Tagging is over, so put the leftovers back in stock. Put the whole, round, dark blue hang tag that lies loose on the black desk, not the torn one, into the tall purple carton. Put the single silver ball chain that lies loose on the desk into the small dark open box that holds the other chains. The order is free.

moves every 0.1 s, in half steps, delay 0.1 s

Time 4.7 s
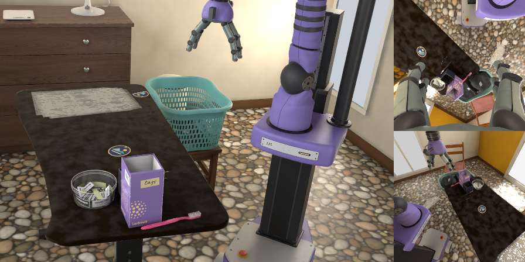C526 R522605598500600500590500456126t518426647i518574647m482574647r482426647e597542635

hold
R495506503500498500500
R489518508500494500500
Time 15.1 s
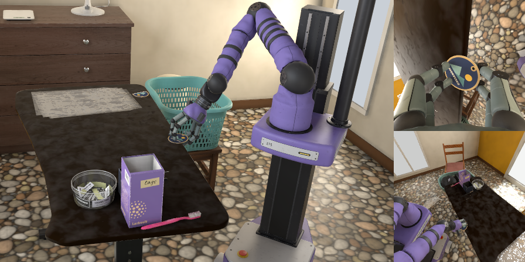C526 R501709656449583479577555532032t519475646i518523646m482523646r482478646e571601718

R504498502t500504500i500495500m500495500r500505500
R506494501t500504500i500496500m500496500r500505500
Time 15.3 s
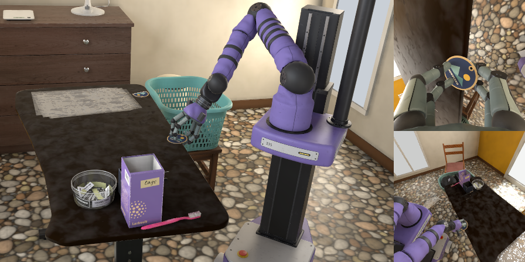C526 R501709656448583479577556532027t519478646i518520646m482520646r482481646e572602718

R506490501t500504500i500496500m500495500r500505500
R504486502t500504500i500495500m500495500r500505500
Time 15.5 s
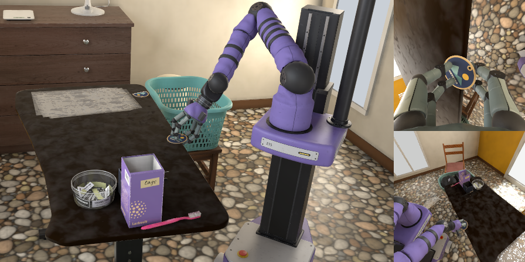C526 R502708656448583479576556532021t519480646i518517646m482517646r482483646e572601718

R500478500t500504500m500495500r500505500
R499476498t500504500i500495500m500495500r500505500
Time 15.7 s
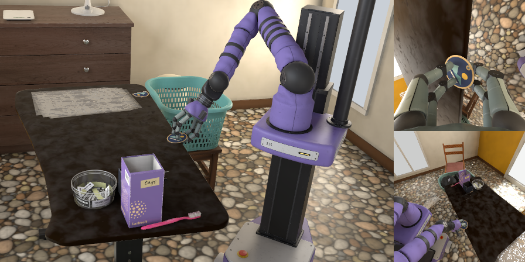C526 R502706656448583479576556532017t519482646i518515646m482515646r482486647e573599717

R499482498t500504500i500495500m500495500r500505500
R500488500t500504500i500495500m500495500r500505500
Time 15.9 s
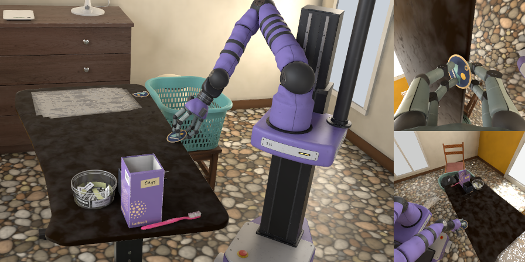C526 R502704656448583479577556532012t519485646i518513646m482512647r482489647e574596716

R497488500t500504500i500495500m500495500r500505500
R493484497t500504500i500495500m500495500r500505500
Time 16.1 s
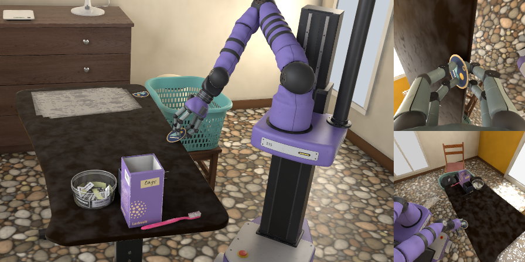C526 R502702656448583479577556532006t519487646i518510647m482509647r482491647e574594715

R488480496t500504500i500495500m500500499r500500499
R484474494t500504500m500500499r500500499
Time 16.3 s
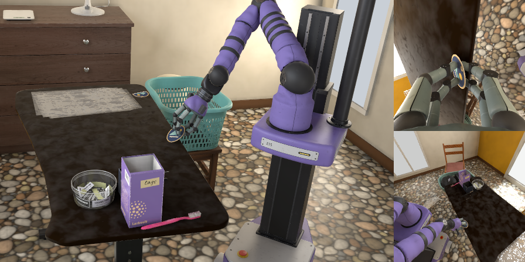C526 R501701655448583479577556532001t519490646i518507647m482508647r482492647e574592714

R480466492t500504500i500499499
R476458490t500504498i500493496m500492497r500509497
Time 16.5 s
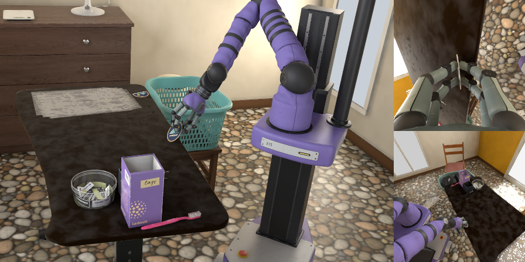C526 R499697655448583479577556532000t519491647i518506647m482508646r482492646e573588712

R478460489t500508495i500485492m500484493r500516493
R481468491t500512493i500479489m500479490r500521490
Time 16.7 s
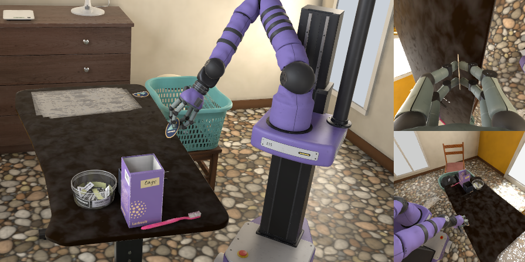C526 R496693654448583479577556532000t519492646i518506646m482507646r482494646e571582707

R489482495i500481490m500481491
R496494498
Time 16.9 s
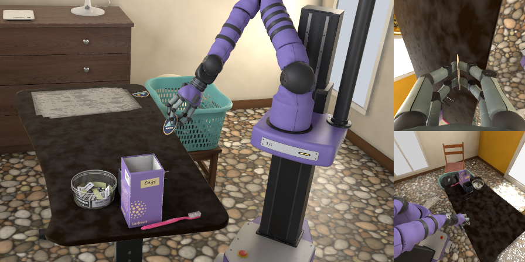C526 R495690653448583479577556532000t519492646i518504646m482506646r482494646e570578703

hold
hold
R498490487499504498500
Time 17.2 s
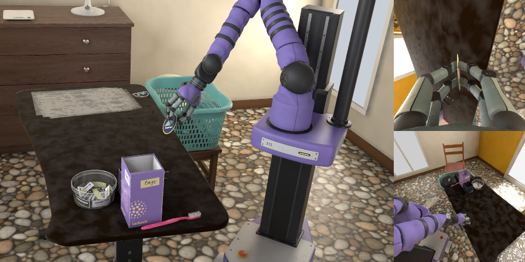C526 R494689653448583479577556532000t519492646i518504646m482506646r482494646e570577702

R497480471499508496500
R493468451500512493500
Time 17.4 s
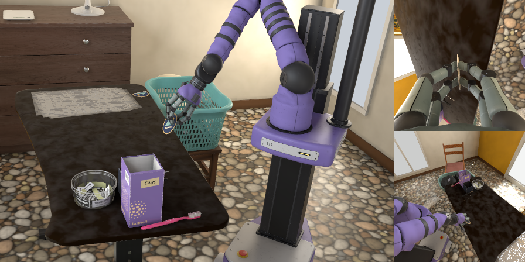C526 R494689652449583479577556531000t519492646i518504646m482506646r482494646e570576701

R491456435498516490500
R488448423498518487500e473422385
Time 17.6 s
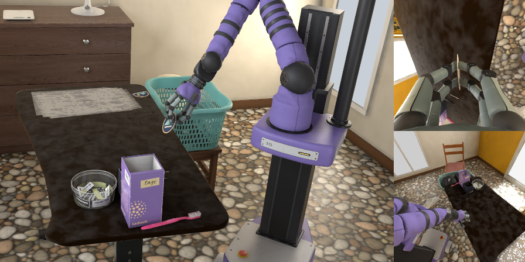C526 R493685647450584481580553527000t519492646i518504646m482506646r482494646e567571695

R487444419500520486500e481424369
R486442417499522488500e493444393
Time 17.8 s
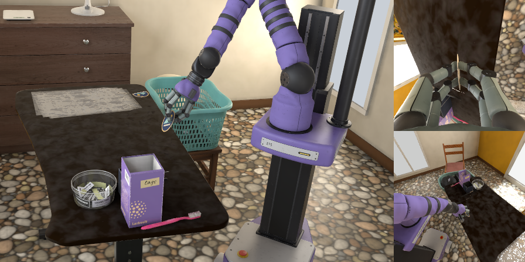C526 R492680638453587484584550521000t519492646i518504646m482506646r482495646e564563683

R486442417498522490500e496472435
R489444418498520487500i500483492
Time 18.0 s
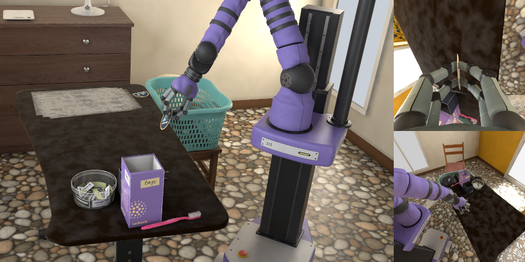C526 R491673629456589488588546514000t519492646i518504646m482506646r482495646e563556670

R488444413499522484500
R487444409497524485500
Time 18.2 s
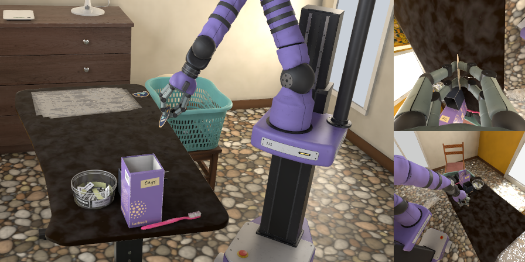C526 R489667620459591491591542507000t519492646i518504646m482506646r482495646e562554666

R486446407497522485500
R487452404497522485500
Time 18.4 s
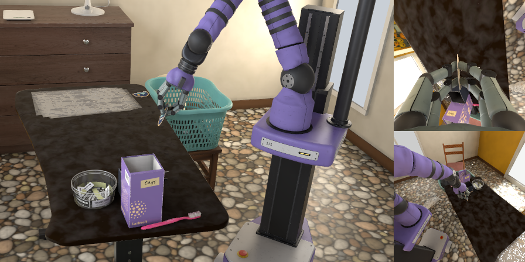C526 R488661610463593493593537498000t519492646i518504646m482506646r482495646e559555662

R486456403497524485500
R484462401499524484500e439524448
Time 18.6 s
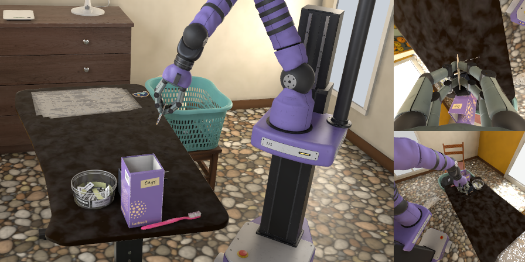C526 R487655600468595495595531490000t519492646i518504646m482506646r482495646e554556658

R484468401500522486500e435530443
R485474398498522487500
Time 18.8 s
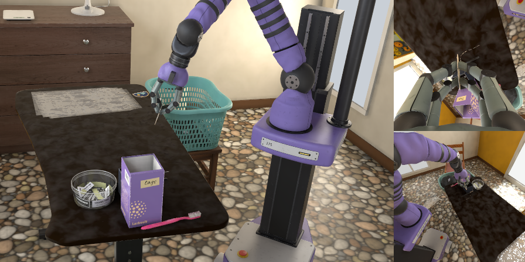C526 R485651589474596497595525481000t519492646i518504646m482506646r482495646e548558652

R485478395498524487500
R483484395498524487500
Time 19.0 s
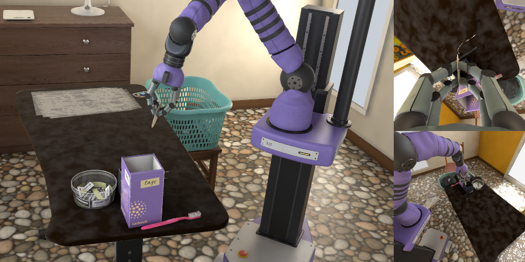C526 R484648578479598499594520473000t519492646i518504646m482506646r482495646e541562644

R481492393498522487500
R484496394498522487500
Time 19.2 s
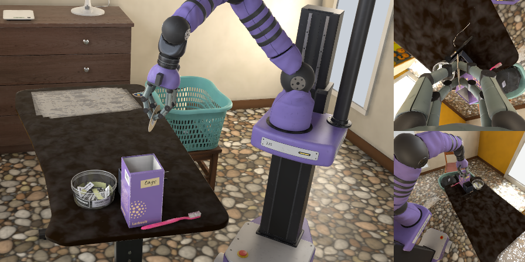C526 R482646566484599500592514464000t519492646i518504646m482506646r482495646e535566635

R484500394498522487500e458566402
R483502402496520488500
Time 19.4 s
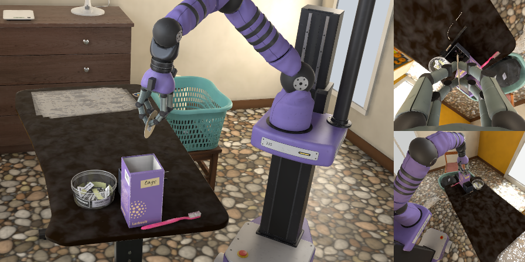C526 R481646554490600501589509456000t519492646i518504646m482506646r482495646e530572624

R484504414498518490500
R490502434498514494500
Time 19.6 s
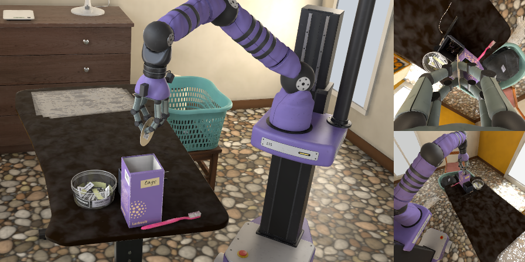C526 R479646543496600501586504449000t519492646i518504646m482506646r482495646e526580613

R495502455499510496500t500511495m500481490r500520489
R497498478499506498500
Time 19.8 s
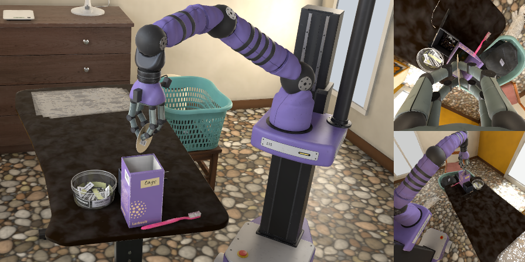C526 R478647535499600500583501444000t519492646i518504646m482506646r482495646e525586604

hold
hold
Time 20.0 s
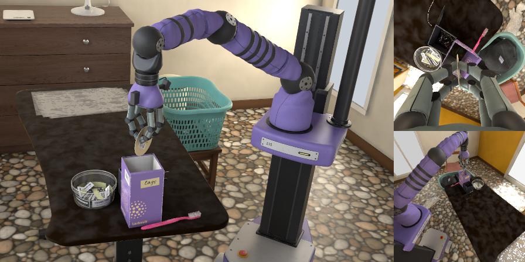C526 R478647532500600500582500442000t519492646i518504646m482506646r482495646e525588600

hold
R500500500
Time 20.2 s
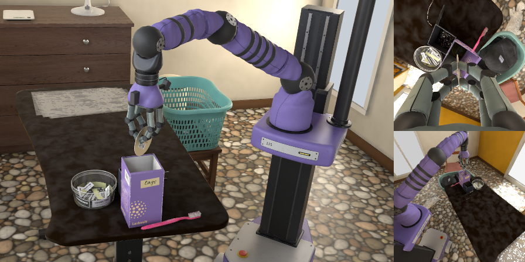C526 R477647532500600500582500442000t519492646i518504646m482506646r482495646e525588600

R498504501
R496518501
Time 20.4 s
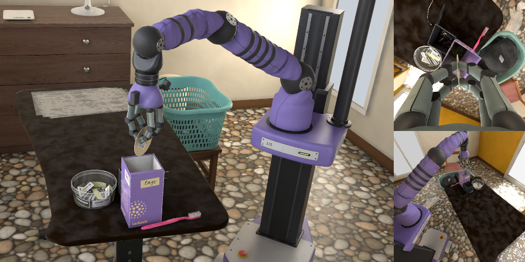C526 R477647532500600500582500442000t519492646i518504646m482506646r482495646e525588600

R494534499
R493552497
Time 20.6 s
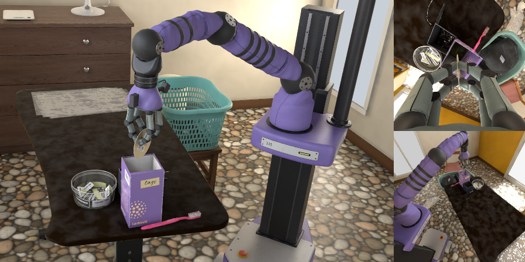C526 R477650532500600500582500442000t519492646i518504646m482506646r482495646e525589600

R494562499
R496562501
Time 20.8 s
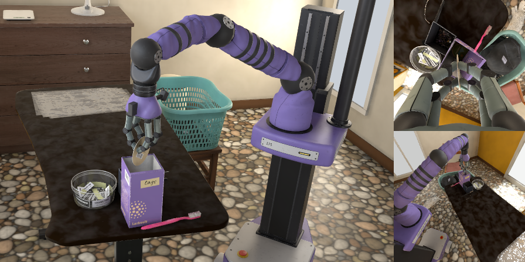C526 R476656532500600500582500442000t519492646i518504646m482506646r482495646e524591600

R498556501
R500544500
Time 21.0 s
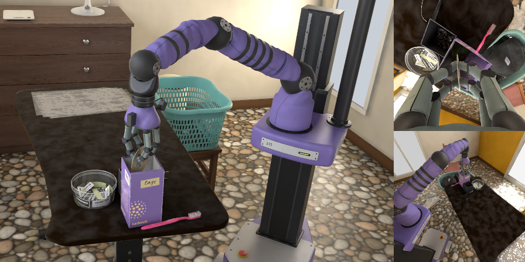C526 R476663532500600500582500442000t519492646i518504646m482506646r482495646e522593601

R501530502e489514505
R501514502
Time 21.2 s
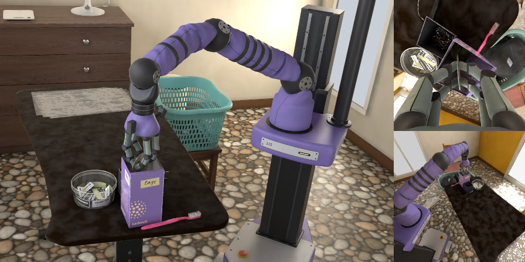C526 R476667532500600500582500442000t519492646i518504646m482506646r482495646e521594601

hold
R500498500
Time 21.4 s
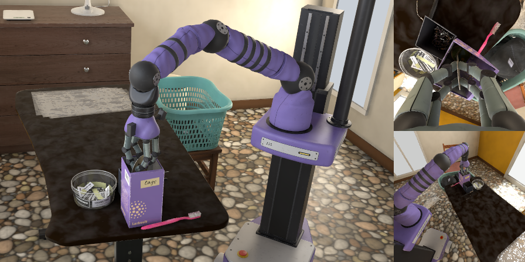C526 R476668532500600500582500442000t519492646i518504646m482506646r482495646e520596602

hold
Rt500507497i500490495m500487494r500514494
Rt500502499i500497499m500497499r500503499
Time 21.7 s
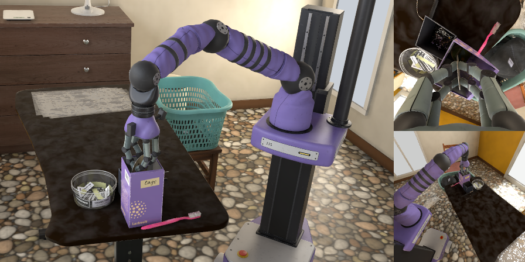C526 R476668532500600500582500442000t519492646i518504646m482506646r482495646e520596602

Rt500499500i500501500m500501500r500499500
Rt500499500i500501500m500501500r500499500
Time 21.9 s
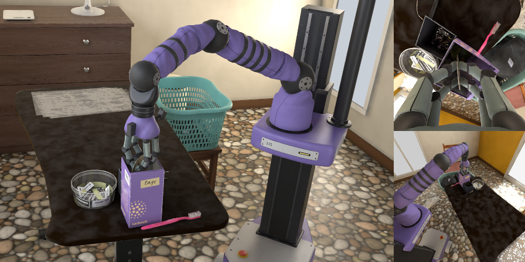C526 R476668532500600500582500442000t519492646i518504646m482506646r482494647e520596602

Rt500498500i500502500m500502500r500498500
Rt500498500i500502500m500502500
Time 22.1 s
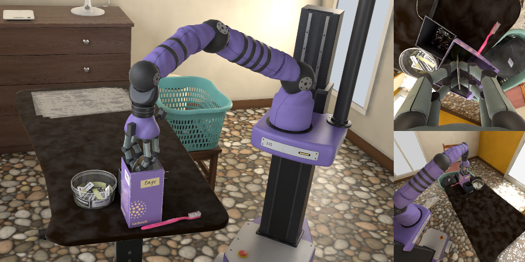C526 R476668532500600500582500442000t519490646i518506646m482508646r482492647e520596602

Rt500496499i500503499m500503499r500497499
Rt500498500i500505500m500504500r500496500
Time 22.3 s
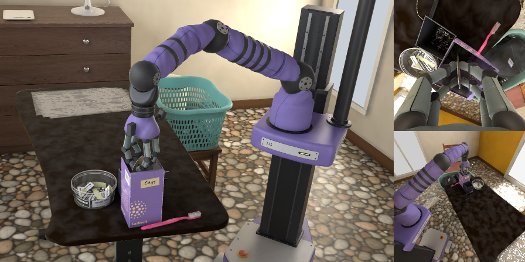C526 R476668532500600500582500442002t519489646i518507646m482509646r482492647e520596602

Ri500506500r500496500
hold
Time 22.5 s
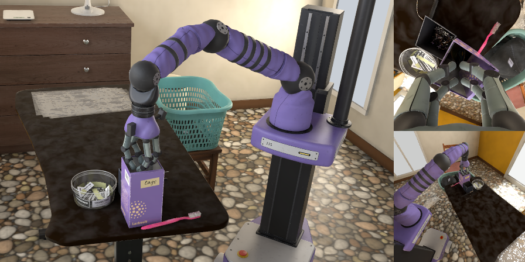C526 R476668532500600500582500442007t519487646i518509646m482511646r482489646e520596602

Rr500498500
R500498500m500501500
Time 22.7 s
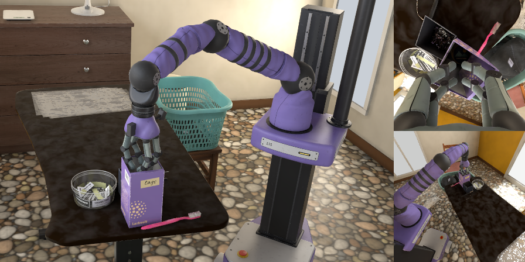C526 R476668532500600500582500442009t519487646i518512646m482512646r482488647e520596602

R500494500t500499500
R500482500
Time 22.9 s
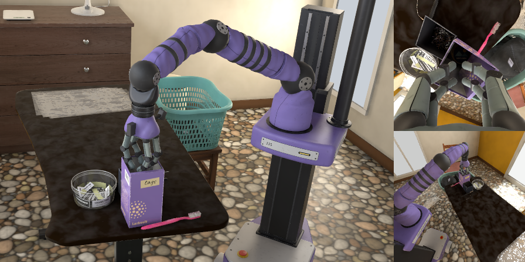C526 R476668532500600500582500442010t519487646i518513646m482513646r482487647e520596602

R501466502
R502452499
